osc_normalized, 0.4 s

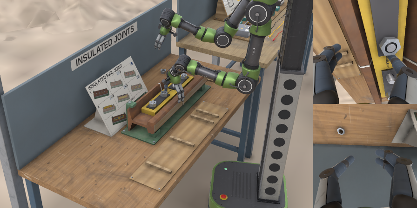R 633 -289 251, 31 0 -95, 17 98 5, 49, tips 0 -34 146, 12 33 147, -12 32 146. L 488 92 133, 0 0 -100, 76 -65 0, 110, tips 0 64 145, 12 -63 147, -12 -63 147. Base. Camera 202 2179 1415, 15 -83 -54, -98 -18 0

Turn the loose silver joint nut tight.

[-0.002, -0.003, 0.000, 0.000, 0.000, 0.000, 0.21, 0.000, 0.000, 0.000, 0.000, 0.000, 0.000, 0.000, 0.000, 0.000, -0.104, 0.196, 0.003, 0.000, 0.000, 0.000, -0.71, 0.000, -0.006, 0.005, 0.000, 0.000, 0.000, 0.000, 0.000, 0.000, 0.000, 0.000, 0.000]
